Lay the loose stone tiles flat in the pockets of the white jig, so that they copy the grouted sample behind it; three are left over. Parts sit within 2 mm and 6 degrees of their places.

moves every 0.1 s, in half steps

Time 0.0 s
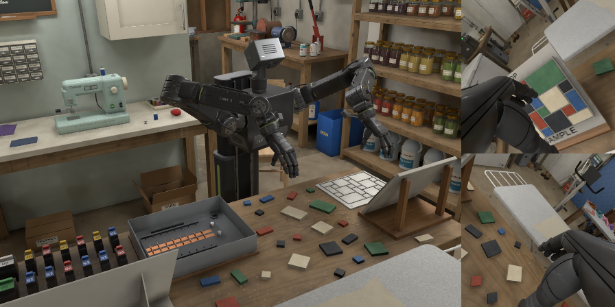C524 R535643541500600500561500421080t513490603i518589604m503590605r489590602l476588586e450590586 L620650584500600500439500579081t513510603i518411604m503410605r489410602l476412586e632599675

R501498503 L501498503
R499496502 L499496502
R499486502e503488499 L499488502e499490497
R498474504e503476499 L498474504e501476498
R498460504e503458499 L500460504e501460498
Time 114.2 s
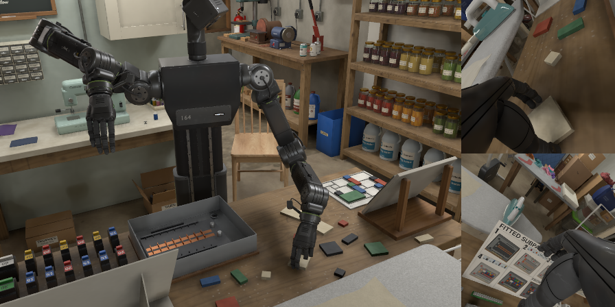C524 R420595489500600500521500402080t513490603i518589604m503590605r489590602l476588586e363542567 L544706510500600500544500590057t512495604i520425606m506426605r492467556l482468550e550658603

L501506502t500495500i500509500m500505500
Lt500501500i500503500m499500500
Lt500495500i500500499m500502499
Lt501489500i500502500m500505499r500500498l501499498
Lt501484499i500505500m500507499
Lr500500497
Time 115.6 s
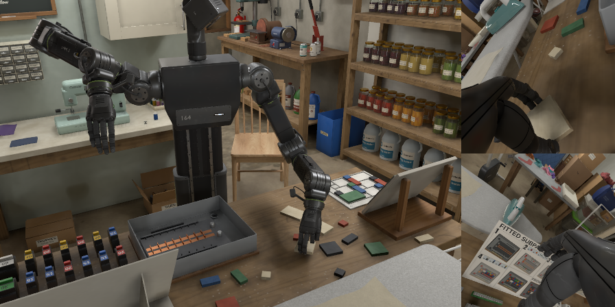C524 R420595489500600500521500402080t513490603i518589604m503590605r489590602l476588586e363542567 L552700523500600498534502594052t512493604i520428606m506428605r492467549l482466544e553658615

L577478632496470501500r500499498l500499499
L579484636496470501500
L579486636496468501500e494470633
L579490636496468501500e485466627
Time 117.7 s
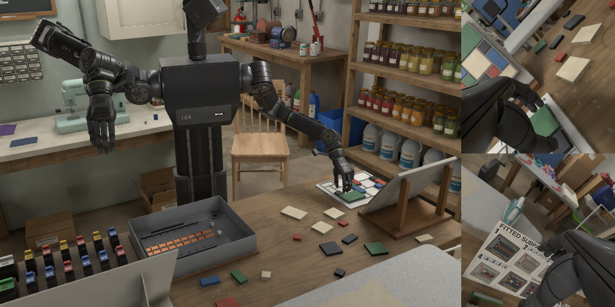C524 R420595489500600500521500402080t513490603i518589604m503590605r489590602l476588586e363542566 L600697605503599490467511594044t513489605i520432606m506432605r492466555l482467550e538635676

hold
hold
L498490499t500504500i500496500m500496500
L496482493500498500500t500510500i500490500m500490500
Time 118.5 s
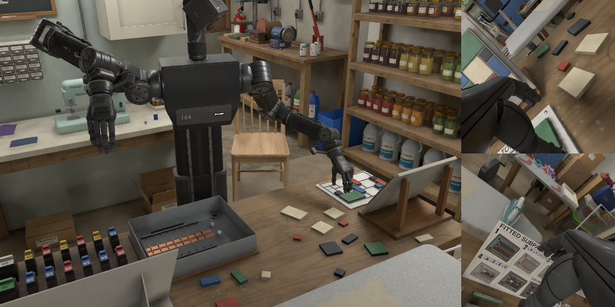C524 R420595490500600500521500402080t513490603i518589604m503590605r489590602l476588586e363542566 L597693598503600493461508592067t512501605i520421606m506421605r492466555l482467550e538636676

L453502395510470505500
L452514391509470504500e468590409
L457524402507472504500e468582409
L465532421507478504500e478560425
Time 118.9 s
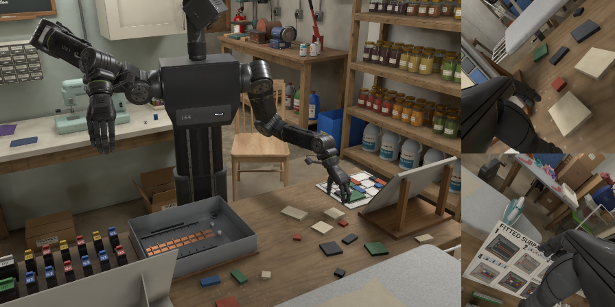C524 R420595489500600500521500402080t513490603i518589604m503590605r489590602l476588586e363542566 L590695582501600498447502585068t513501605i520421606m506420605r492466555l482467550e534649664

L476532446505484503500e495532454
L487528468e506514477
L494518485e506504492
hold
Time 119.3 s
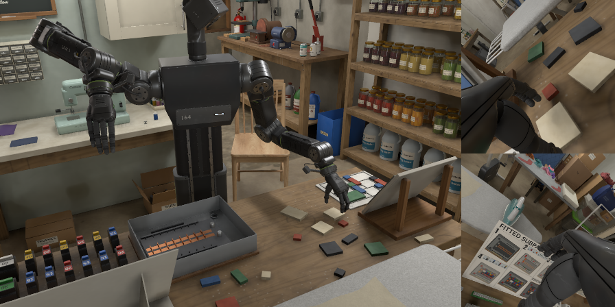C524 R420595489500600500521500402080t513490603i518589604m503590605r489590602l476588586e363542566 L587700576500600500443500582068t513501605i520421606m506420605r492466555l482467550e534653658

hold
hold
L499500502
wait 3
L501516502
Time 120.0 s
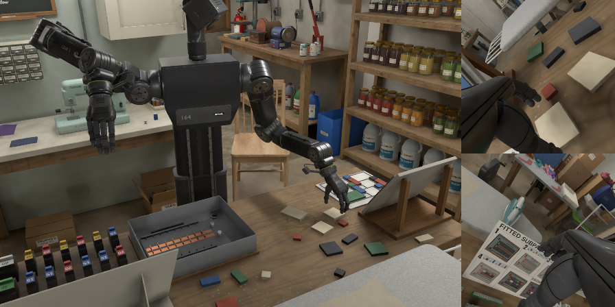C524 R420595489500600500521500402080t513490603i518589604m503590605r489590602l476588586e363542566 L587700576500600500443500582068t513501605i520421606m506420605r492466555l482467550e534653658

L499532502
L499540502
L499536502t500499500i500502500m500503500
L501524502t500493500i500507500m500509500
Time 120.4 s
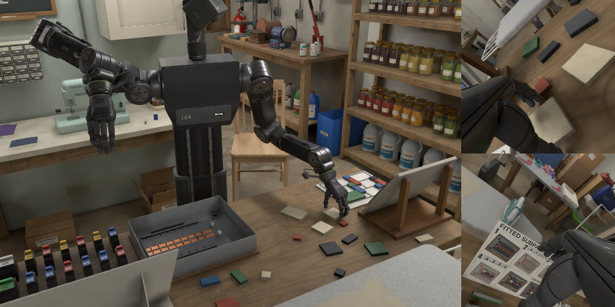C524 R420595489500600500521500402080t513490603i518589604m503590605r489590602l476588586e363542566 L587706576500600500443500582066t513500605i520422606m506422605r492466555l482467550e533654657

L501514502t500490500i500511500m500511500
Lt500491500i500504500m500505500
Lt500501500i500504500m500499500
Lt500498500i500501500m500502500
Lt500492500i500504500m500506500r500500498l500500498
Lt501487499i500506500m500508499
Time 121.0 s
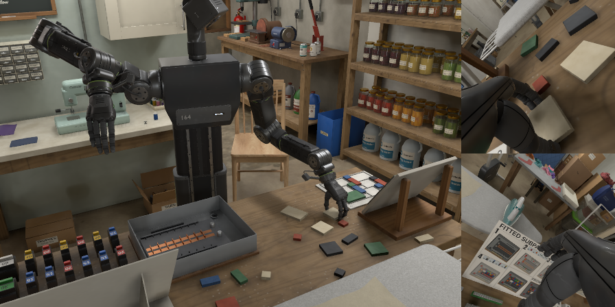C524 R420595489500600500521500402080t513490603i518589604m503590605r489590602l476588586e363542566 L587707576500600500443500582053t513494605i520428606m506429605r492466554l482467549e533654657

Lr500500498
Lt501487499i499507500m499508499r500500498l501500498
L499490502r500500498
L502478506t500487499r500500498l501500498
L510464520498502499500r500500498l500500498
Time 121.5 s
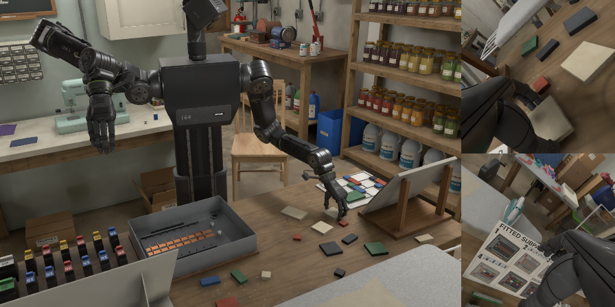C524 R420595489500600500521500402080t513490603i518589604m503590605r489590602l476588586e363542566 L587706576500600500443500582052t513494605i519429606m505430605r492466551l483467546e533654657

L520456540496504499500
L535454571495506497500t500486499r500500498l500500498
L547458597493510496500
L557468617492512494500
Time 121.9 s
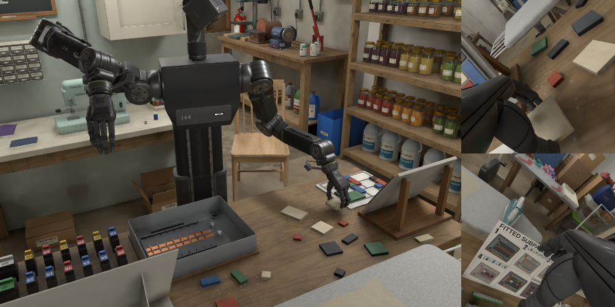C524 R420595489500600500521500402080t513490603i518589604m503590605r489590602l476588586e363542566 L591699585501600498445503584052t513494605i519429606m505430605r492466549l482467544e536647666

L561478626490514495500r499499499l500499499e529402587
L564488629490514495500e515420566
L566494627490512495500e493454541
L560502616490510495500e477492515
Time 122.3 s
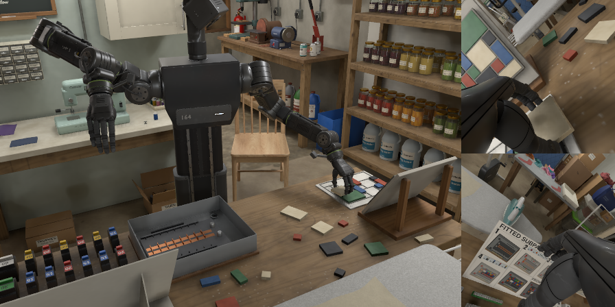C524 R420595490500600500521500402080t513490603i518589604m503590605r489590602l476588586e363542566 L601697604503600493452508588052t513494605i519429606m505429605r491465548l482466543e538634677

L549508596492508494500r500499499l500499499e475512499
L534514569494506495500
L521516544497504497500
L511514524
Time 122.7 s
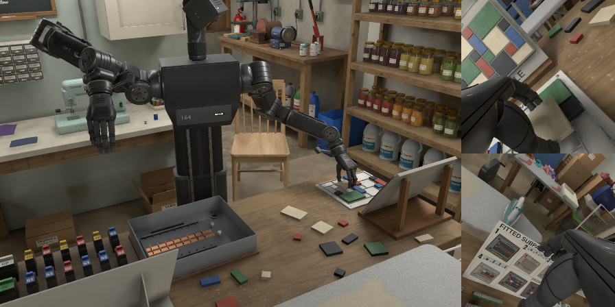C524 R420595490500600500521500402080t513490603i518589604m503590605r489590602l476588586e363542566 L608699617505599489456513589052t513494605i519429606m505429605r491465547l482465543e536636677

hold
hold
hold
hold
L500506500500502500500
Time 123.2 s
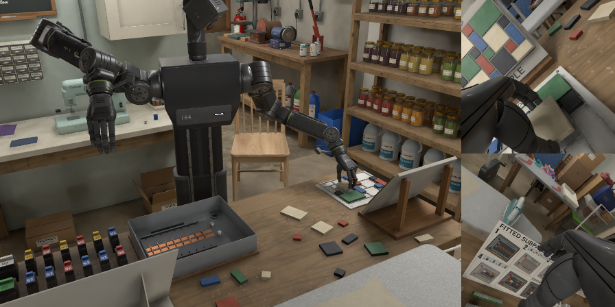C524 R420595489500600500521500402080t513490603i518589604m503590605r489590602l476588586e363542566 L608700618506599489456513589052t513494605i519429606m505429605r491465547l482465543e535636677

L501514502500504500500
L501518502
L500518500
L498514501
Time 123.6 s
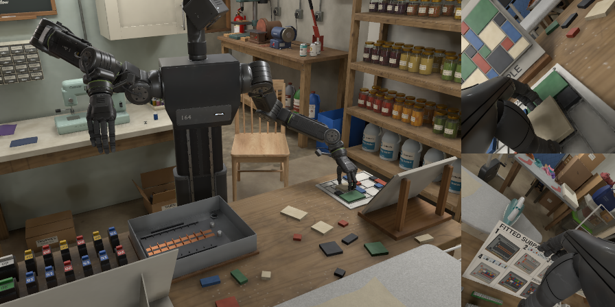C524 R420595489500600500521500402080t513490603i518589604m503590605r489590602l476588586e363542566 L608703618505599489458513590052t513494605i519429606m505429605r491465547l482465543e536637676

Lt499490500i500505500m501505499r500499500
L498504501t500497500i500502500m500502500r500499500
Lt500501500i500499500m500499500r500501500
L501502502t500501500i500498500m499499500r500501500
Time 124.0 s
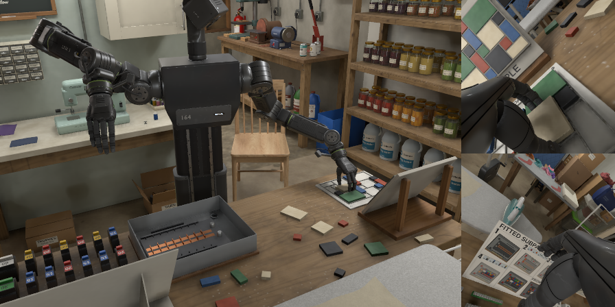C524 R420595489500600500521500402080t513490603i518589604m503590605r489590602l476588586e363542566 L608703618505599489458513590054t512495604i519428606m505428606r492465547l482465542e536638675

Lt501502500i500498500m500498500
Lt500503500i500498500m500498500
Lt500504500i500498500m500497500
Lt500505500
Lt500505500
Lt500505500
hold
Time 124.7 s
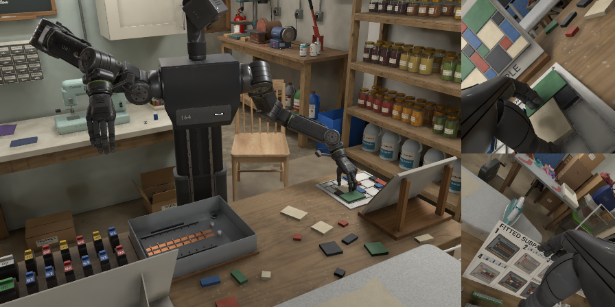C524 R420595489500600500521500402080t513490603i518589604m503590605r489590602l476588586e363542566 L608703618505599489458512590062t512499605i519425606m505425606r492465547l482465542e536638675

hold
Lt501503499
hold
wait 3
L498490501
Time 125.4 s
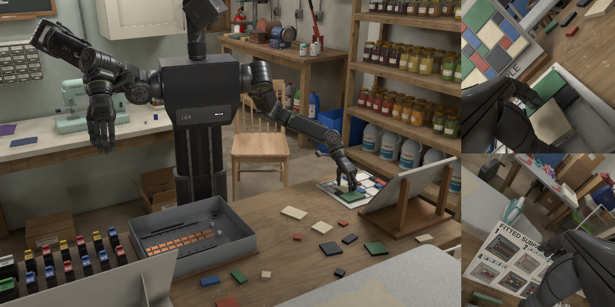C524 R420595489500600500521500402080t513490603i518589604m503590605r489590602l476588586e363542566 L608703618505599489458512590063t513500604i519425606m505425606r492465547l482465542e536638675

L498480499
L493466481500498500500t500499501m500499500r500500501l500500501
L485462456500496500500t500495501i500501500m500503500r500501508l500502508
L476464424501492502500t500489501i500506500m500509500
